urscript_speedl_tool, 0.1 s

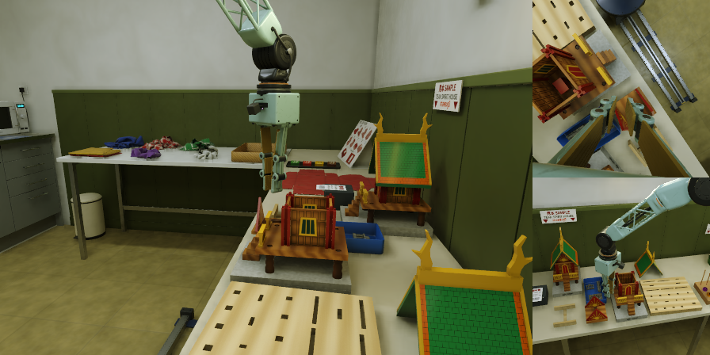R 18 232 911, -1 100 -1, -61 0 79, 22. Camera 427, 0 23 97, 100 0 0

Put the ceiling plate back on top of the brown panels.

speedl(in_tool([-0.049, 0.054, 0.010, 0.03, -0.02, 0.73]), a=5)
rq_move(199)
